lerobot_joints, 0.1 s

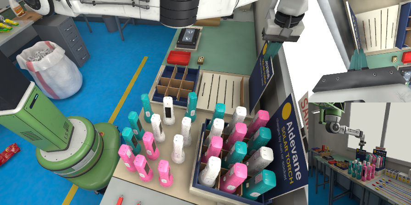R joints 27 85 -92 56 87 -85 -40, 1016 -63 221, 1 -1 -100, -93 36 -1, 2. Torso joints 524. Base. Camera 614 -548 630, -5 63 -78, 99 -6 -11
{"j1.pos": 26.6, "j2.pos": 85.5, "j3.pos": -92.4, "j4.pos": 55.6, "j5.pos": 87.0, "j6.pos": -85.2, "j7.pos": -39.6, "grip.pos": 2, "t1.pos": 524.5, "forward.pos": 0.0, "left.pos": 0.0, "turn_left.pos": 0.0}

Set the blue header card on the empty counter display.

{"j1.pos": 27.8, "j2.pos": 87.8, "j3.pos": -91.9, "j4.pos": 58.3, "j5.pos": 88.8, "j6.pos": -87.1, "j7.pos": -38.2, "grip.pos": 3, "t1.pos": 525.7, "forward.pos": 0.0, "left.pos": 0.0, "turn_left.pos": 0.0}
